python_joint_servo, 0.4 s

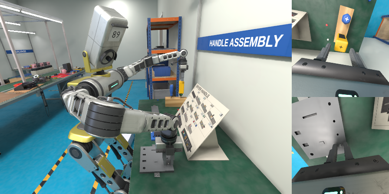R joints 100 39 -122 104 -88 64 -41, 426 -173 28, 0 0 -100, 97 25 0, 21. L joints 119 62 -112 57 99 -101 1, 470 525 247, 0 -1 -100, -13 99 -1, 60. Torso joints 336. Base. Camera 466 -655 524, -25 90 -35, 97 25 -4
right.servo_j([1.752, 0.676, -2.122, 1.823, -1.536, 1.111, -0.724])
right.gripper.move(0.021)
left.servo_j([2.077, 1.078, -1.949, 0.997, 1.736, -1.758, 0.022])
left.gripper.move(0.060)
torso.move(0.336)
base.move(0.000, 0.000, 0.000)

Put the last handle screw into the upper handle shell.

right.servo_j([1.745, 0.674, -2.124, 1.820, -1.542, 1.105, -0.723])
right.gripper.move(0.007)
